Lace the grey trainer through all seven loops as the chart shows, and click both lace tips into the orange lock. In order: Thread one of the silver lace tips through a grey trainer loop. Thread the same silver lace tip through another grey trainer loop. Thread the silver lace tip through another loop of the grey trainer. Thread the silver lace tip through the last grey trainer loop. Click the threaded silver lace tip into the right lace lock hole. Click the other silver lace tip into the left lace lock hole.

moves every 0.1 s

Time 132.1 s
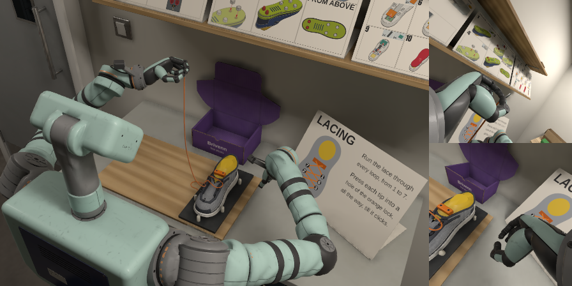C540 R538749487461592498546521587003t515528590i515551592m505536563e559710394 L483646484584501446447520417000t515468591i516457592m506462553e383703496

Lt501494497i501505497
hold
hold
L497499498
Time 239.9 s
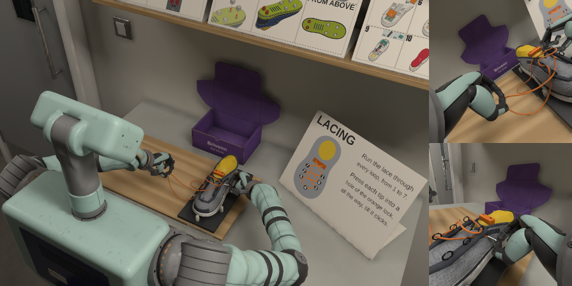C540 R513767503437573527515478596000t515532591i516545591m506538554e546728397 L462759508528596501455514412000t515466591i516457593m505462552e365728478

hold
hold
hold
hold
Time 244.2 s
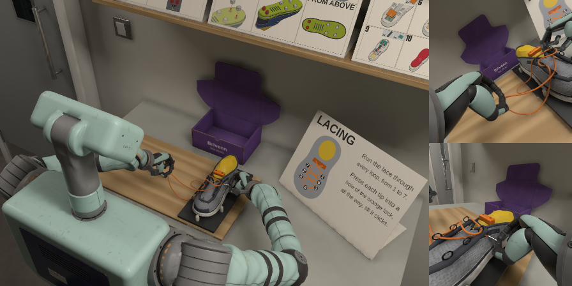C540 R513767503437573527515478596000t515532591i516544591m506538554e546728397 L462759508528596501455514412000t515466591i516457593m505462552e365728478

hold
hold
hold
hold
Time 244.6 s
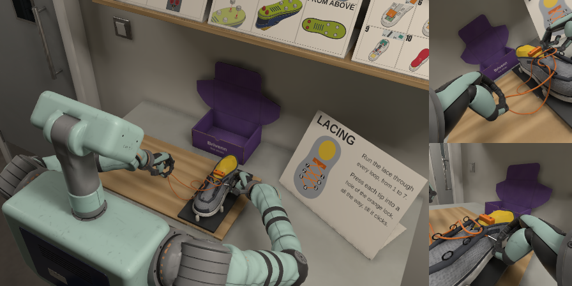C540 R513767503437573527515478596000t515532591i516544591m506538554e546728397 L462759508528596501455514412000t515466591i516457593m505462552e365728478

hold
hold
hold
hold
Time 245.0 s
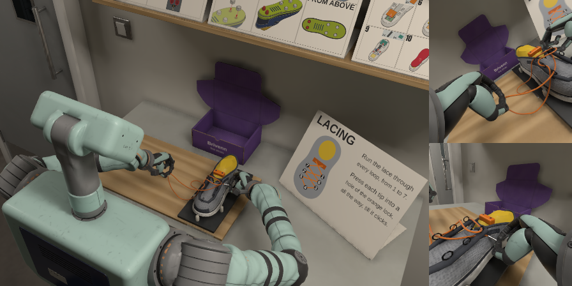C540 R513767503437573527515478596000t515532591i516544591m506538554e546728397 L462759508528596501455514412000t515466591i516457593m505462552e365728478

hold
hold
hold
hold
hold
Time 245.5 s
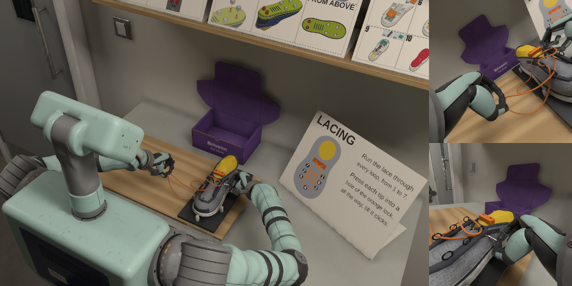C540 R513767503437573527515478596000t515532591i516544591m506538554e546728397 L462759508528596501455514412000t515466591i516457593m505462552e365728478

hold
hold
hold
hold
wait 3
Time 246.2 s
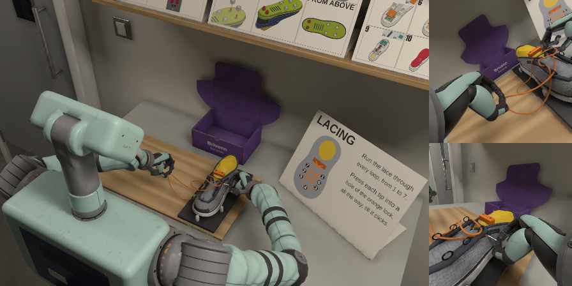C540 R513767503437573527515478596000t515533591i516544591m506538554e546728397 L462759508528596501455514412000t515466591i516457593m505462552e365728478

hold
hold
hold
hold
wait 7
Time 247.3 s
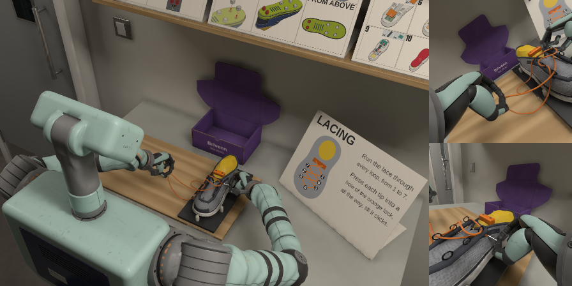C540 R513767503437573527515478596000t515533591i516544591m506538554e546728397 L462759508528596501455514412000t515466591i516457593m505462552e365728478

hold
hold
hold
hold
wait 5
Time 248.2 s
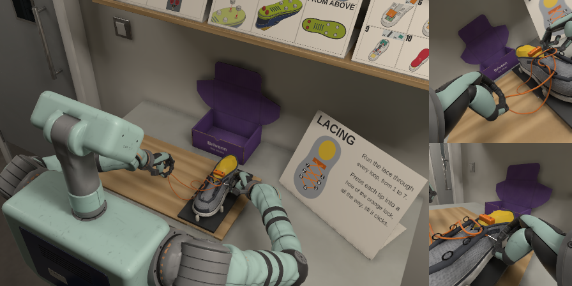C540 R513767503437573527515478596000t515533591i516544591m506538554e546728397 L462759508528596501455514412000t515466591i516457593m505462552e365728478

hold
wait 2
R500497501501498499500 L502499498
R501496502502497497500 L504500496
R501496503502496496500 L504500496
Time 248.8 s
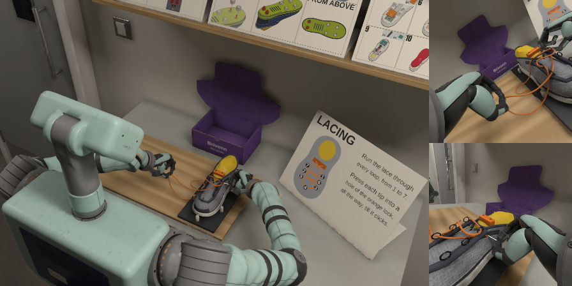C540 R513767503438574526512476596000t515533591i516544591m506538554e545728398 L463759507528596501454514412000t515466591i516457593m505462552e366728478

R502495504503496495500 L504499497
R502494504503497495500 L503499498
R501494503502497494500t501504498
R501493502502498493500 L501499498
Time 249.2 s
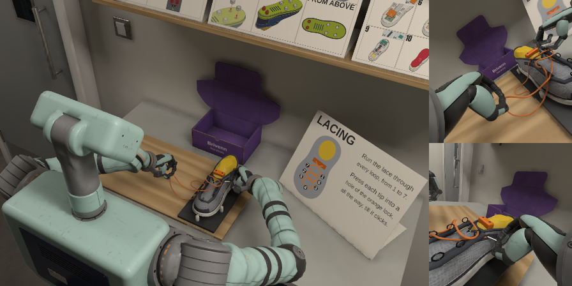C540 R514765505444579526504472596000t515532591i516545591m506538554e545727400 L464759507528596501455515412000t515466591i516457593m505462552e367729478

R501493501502499493500
R500492500502500492500t501505497e508489503
R500491500502500491500t501504498m500500499e510487502
R500492499501500493500t501505497 L501499499
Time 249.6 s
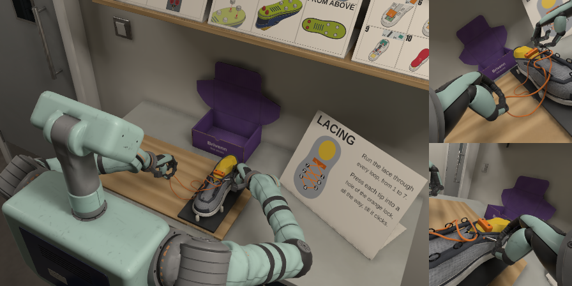C540 R515762506454584528500468595000t515532591i516545591m506538554e548723401 L465760507528596501455514412000t515466591i516457593m505462552e368729478

R499493499501500495500t501506497i501496498
Rt501505498
Rt500503498i501497498
hold
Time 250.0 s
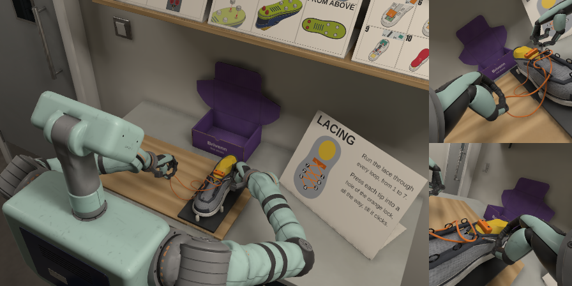C540 R515762506457585528499468595000t515533590i516545592m506538553e549722401 L465760507528596501455514412000t515466591i516457593m505462552e368729478

Ri500497498m500500501
Rt500503499
hold
Rt500503499
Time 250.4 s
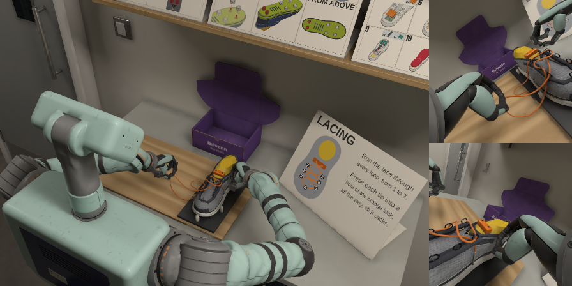C540 R515762506457585528499468595000t515534590i516544591m506538554e549722401 L465760507528596501455514412000t515466591i516457593m505462552e368729478

Rt500503499i501497499
Rt500504498i501496498m500500499
Rt500505498i501495498
Rt501506497i501495497 L499498498
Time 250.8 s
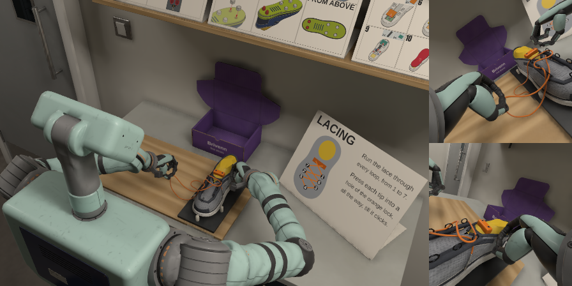C540 R515762506456585528499468595000t515535590i517543591m506538554e549722401 L465760507528596501455514412000t515466591i516457593m505462552e368729478

Ri501494497
Rt500502499i499498499m500501498 L499499499
Rt500501499i499499500m499500500
Rm500499502
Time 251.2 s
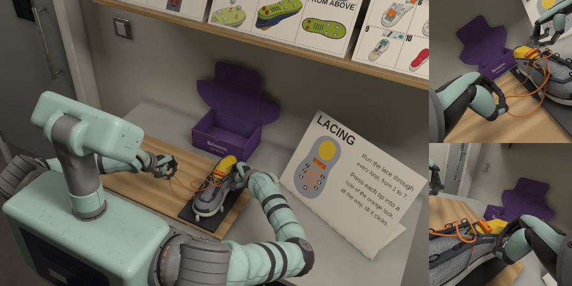C540 R515762506456585528499468595000t515534590i516543591m505538553e549722401 L465760506528596501455514412000t515466591i516457593m505462552e368729478

Rt500501499m500499504
Ri500499499
R499499496499502505500t500499500i500501500m500500503
R499501493498505510500t500496500i499505500m500499504
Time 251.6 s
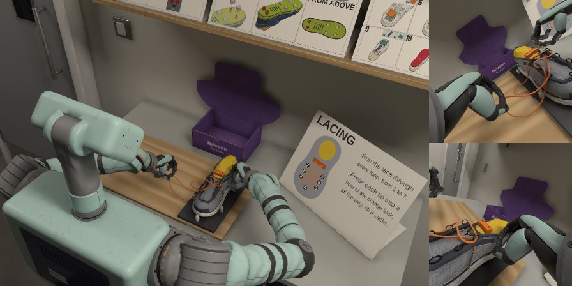C540 R514762505453583529503469595000t515533590i516544591m505537557e549722400 L465760507528596501455514412000t515466591i516457593m505462552e368729478

R500503490497507514500t500494500i499507500m500499506
R499503489496508516500i499506500m500500505
R498503489495508517500t500497501
R497503490496508517500
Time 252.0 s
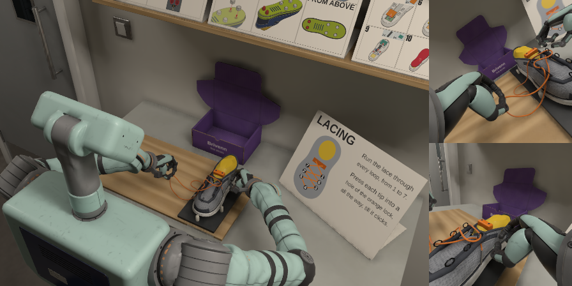C540 R514763501439574529519477596003t515528590i515551591m505537562e549726395 L465760506528596501454514412000t515466591i516457593m505462552e368729478

R496503491496508516500
R494504493496508516500
R493504494496508515500
R492503495497507515500
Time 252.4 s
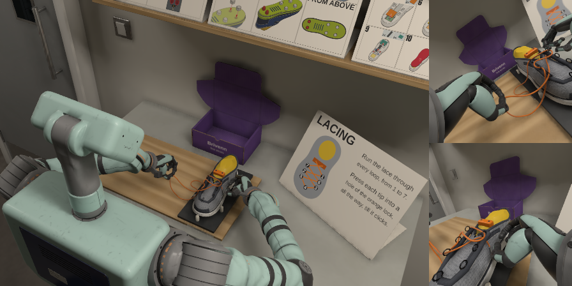C540 R511765498425557534536492593004t515528591i515551591m505537562e548730391 L465760506528596501455514412000t515466591i516457593m505462552e368729478

R492503496497506512500
R493503497498504508500
R494502498499502504500
R494502500
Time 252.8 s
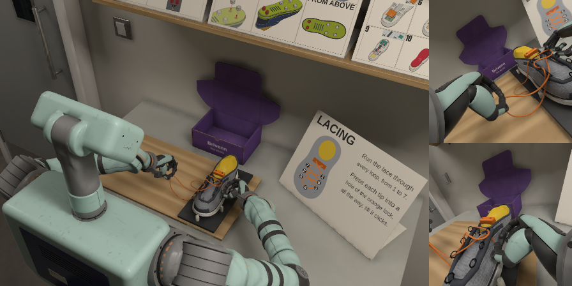C540 R508767498422550537542498591004t515528591i515551591m505537562e546732389 L465760506528596501455514412000t515466591i516457593m505462552e368729478

R494502501
R495501502
R496500501
R497500501
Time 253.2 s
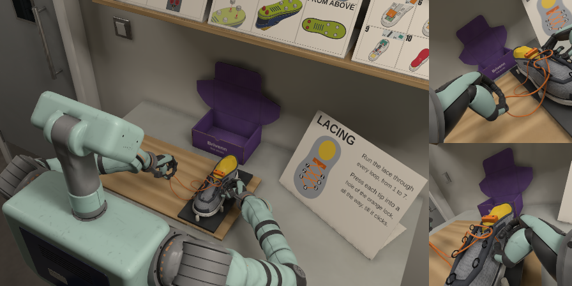C540 R506768499422550537542498591004t515528591i515551591m505537562e545733390 L465760506528596501455514412000t515466591i516457593m505462552e368729478

R497500500
Ri499501501
hold
Ri499501502
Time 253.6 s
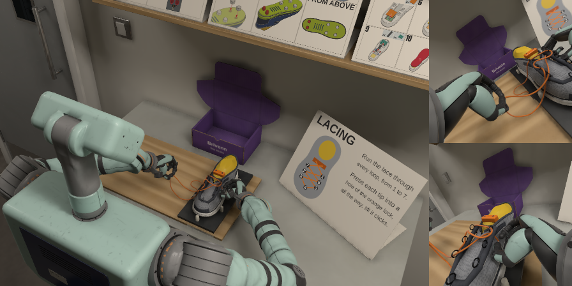C540 R506768499422550537542498591003t514528591i515550590m505537562e544733391 L465760506528596501454514412000t515466591i516457593m505462552e368729478

hold
hold
Ri499502502
hold
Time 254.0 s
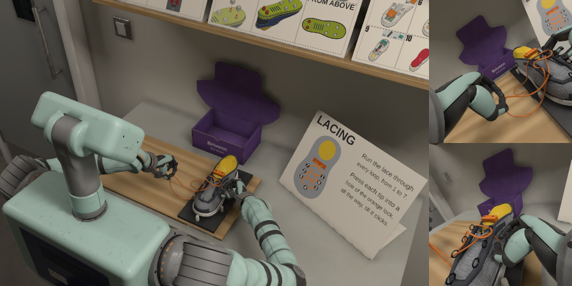C540 R506768499422550537542498591003t515528591i515550591m505537562e544733391 L465760506528596501454514412000t515466591i516457593m505462552e368729478

Rt500505500i500496501
hold
Rt500505499i501495500
Rt500504500i501495500
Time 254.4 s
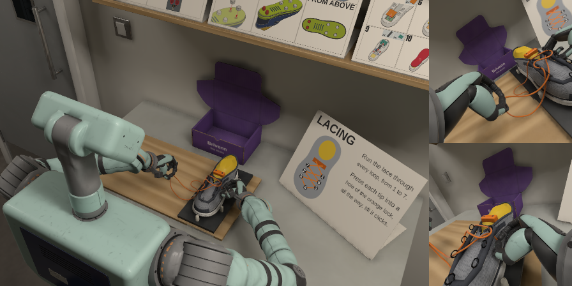C540 R506768499422550537542498591000t515532591i516546591m506537562e544733391 L465760506528596501454514412000t515466591i516457593m505462552e368729478

Rt500503500
Rt500501499i500498499
Rt501507495i501493495m500500498
Rt502512491i502488491m500500497
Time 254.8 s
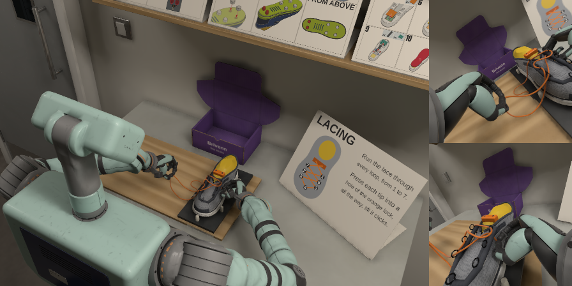C540 R506768499422550537542498591000t514532591i516545591m506537561e544733391 L465760506528596501455514412000t515466591i516457593m505462552e368729478

Rt503515490i503486491
Rm500500497
hold
Rt502516489m500500497
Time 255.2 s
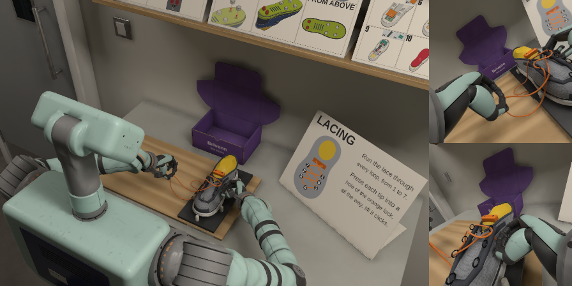C540 R506768499422550537542498591000t515534590i517541590m506537558e544733391 L465760506528596501455514412000t515466591i516457593m505462552e368729478

hold
Rt502511494i502491495m500500497
Rt501508496i501493497
R499498500500499499500t501505498i501496499
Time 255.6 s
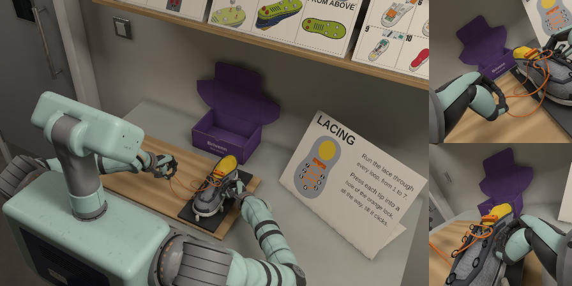C540 R506768499422550537542498591000t515534590i517541590m506537555e544733391 L465760506528596501455514412000t515466591i516457593m505462552e368729478

R501498500500498498500t500503499i500498500m500500501
R503497500499497498500t501504498i500498499m500500502
R504496500498495497500t501505498i500497498
R504495501498494495500t501506497i500496497
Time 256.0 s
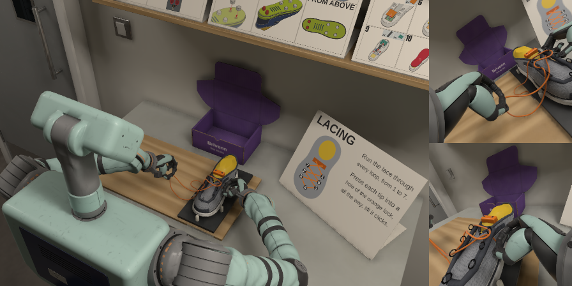C540 R508767499422554531536498593000t514534590i517542591m506537557e546731392 L465760507528596501455514412000t515466591i516457593m505462552e368729478

R504495502499493493500t501507497i500495497
R503495503499491491500t501507496i501494497
R502495503498490490500t501508496
R501494503498490490500t501507497i501495497m500500499
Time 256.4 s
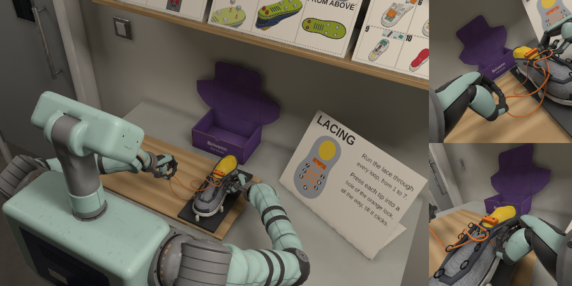C540 R509767500426563521524497597000t514534590i518542591m506537557e547727397 L465760506528596501455514412000t515466591i516457593m505462552e368729478

R501495502498492491500t501502499i499499499m500500498
R501496501499494494500
R500497500500497497500t501501499i500499499m499500500
Rm500500501
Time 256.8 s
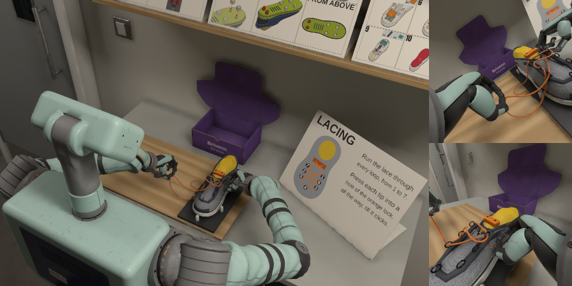C540 R510766501430571513515496599000t514534591i516543591m505537555e547724401 L465760507528596501455514412000t515466591i516457593m505462552e368729478

Rm500500502
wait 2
R502496499i500500499
R505494498499501500500t501498499i500503500m500500502
R504495496498504502500t500494500i499508501m500500504
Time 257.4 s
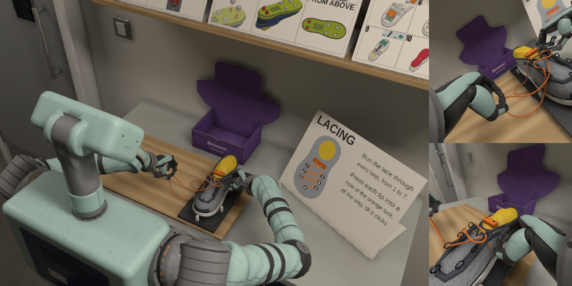C540 R511765501431571513515497599000t514533590i516544591m505537557e548723400 L465760507528596501455514412000t515466591i516457593m505462552e368729478

R502499494497508505500t500493500i499508501m500500505
R501502492495513508500t500495500
R499503491493518511500t500498500
R498504491492521513500
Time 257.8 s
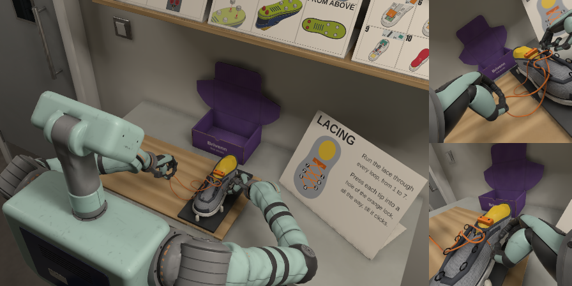C540 R511766499426564522534507594004t514527590i515551592m505537562e551723396 L465760506528596501454514412000t515466591i516457593m505462552e368729478

R498504492491521513500
R498503493492517511500t500501500i499499500
R499502495495513508500
R499501497498508504500i500499500
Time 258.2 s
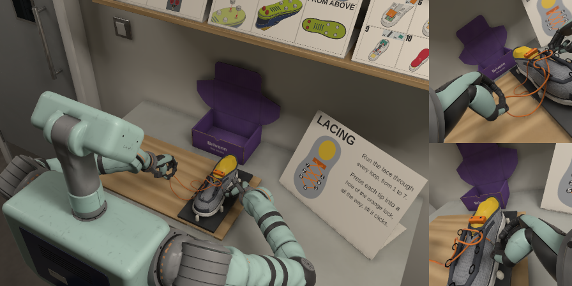C540 R511767496424555534553523581004t514528590i515551592m506537562e549728391 L465760506528596501455514412000t515466591i516457593m505462552e368729478

hold
hold
hold
hold
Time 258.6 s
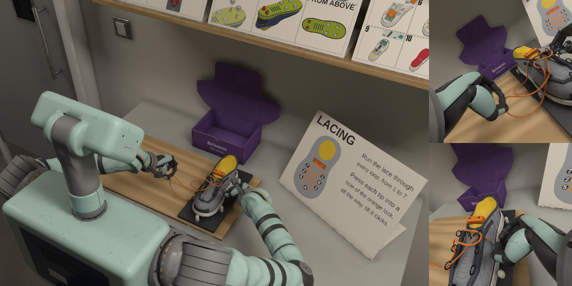C540 R511768496424554537556525579003t514528590i515551592m506537562e548730390 L465760506528596501455514412000t515466591i516457593m505462552e368729478

R498500500504498499500
R496501502508496497500
R495502503509496497500
R495502503507497497500
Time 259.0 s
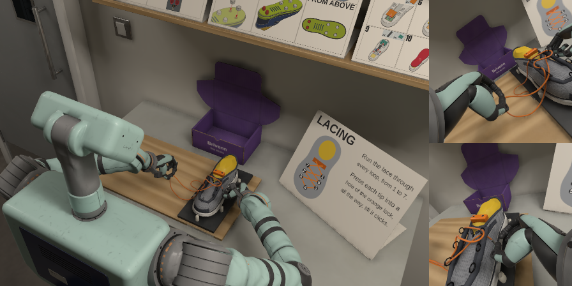C540 R509769498424553539553515583003t514528590i515551592m506537562e547731390 L465760506528596501455514412000t515466591i516457593m505462552e368729478

R494502502504498498500
R494502501
R496501501
R497501501
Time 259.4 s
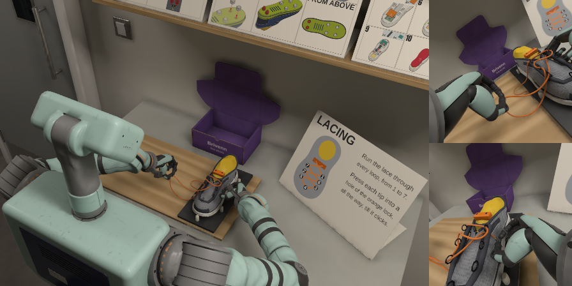C540 R507770499425553539552512584003t514528590i515551592m506537562e546732391 L465760506528596501455514412000t515466591i516457593m505462552e368729478

hold
hold
hold
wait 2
Rt500504500i500495500
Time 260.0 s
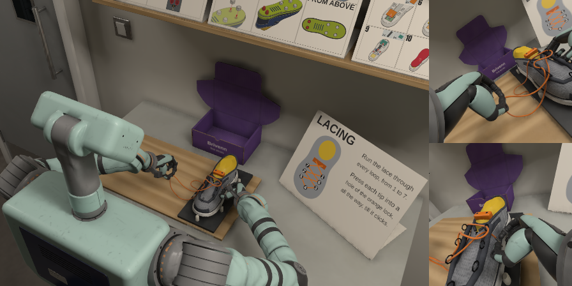C540 R507770499425553539552512584003t514528590i515551592m506537562e545732391 L465760506528596501455514412000t515466591i516457593m505462552e368729478

hold
Ri500495500
Rt500503501i501495500
Rt500503500
